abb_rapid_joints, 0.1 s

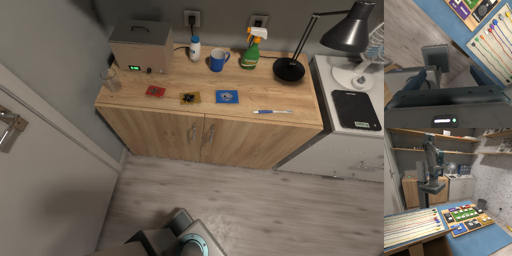R joints -5 -15 -43 122 -11 69 -33, 271 -225 1142, 0 0 -100, 0 -100 0, 110. Torso joints 531. Base. Head 140 62. Camera -126 191 1523, -36 30 -88, 64 77 0
MoveAbsJ [-4.9,-14.9,-43.2,122.3,-10.9,69.0,-33.4], vmax, fine, tool0;
g_MoveTo 110.0;
Set_torso [531.3];
Set_base [0.0,0.0,0.0];
Set_head [140.0,62.0];

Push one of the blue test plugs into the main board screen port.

Set_base [10.7,-0.6,-6.5];
Set_head [139.9,62.0];
